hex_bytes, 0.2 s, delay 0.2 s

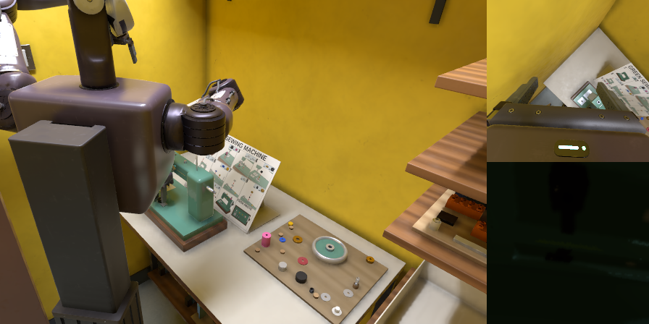R -282 734 1018, 0 100 0, 84 0 -54, 32. L -457 269 1257, 5 92 38, 99 -1 -11, 110. Base. Camera 822, 3 48 88, 100 -6 0

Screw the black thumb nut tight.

7FF7FA8047FB7FC81CFF8800800800800800800000800800800
